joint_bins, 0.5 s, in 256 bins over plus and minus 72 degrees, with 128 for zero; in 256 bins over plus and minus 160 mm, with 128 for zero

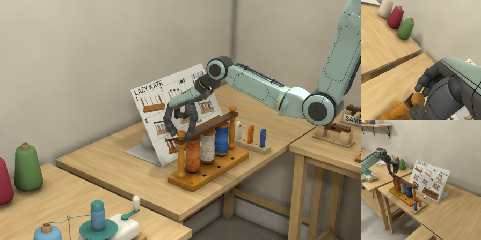R joints -23 8 98 5 -70 -9, 571 249 198, 0 -1 -100, 85 53 -1, 33, tips 20 30 149, 31 82 150, 8 83 150, -13 48 79. Torso joints 832. Base. Camera -879 1332 1013, 74 -55 -39, -59 -80 1

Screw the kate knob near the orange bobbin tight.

141 140 111 167 109 56 73 128 128 128 128 128 128 128 128 128 128 128 128 128 128 128 128
